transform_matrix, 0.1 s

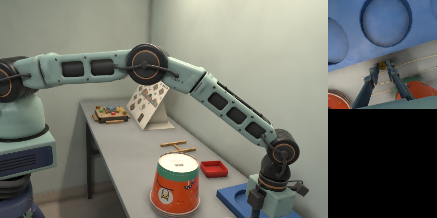R 489 -489 26, 0 0 -100, -24 -97 0, 26. Base. Camera -44 -739 543, 58 75 -31, 80 -59 7
matrix: 0.970 -0.245 0.002 0.489 -0.245 -0.970 0.001 -0.489 0.002 -0.002 -1.000 0.026; gripper: 0.026
base: 0.000 0.000 0.000

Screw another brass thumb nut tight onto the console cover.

matrix: 0.970 -0.245 0.002 0.490 -0.245 -0.970 0.001 -0.490 0.002 -0.002 -1.000 0.052; gripper: 0.018
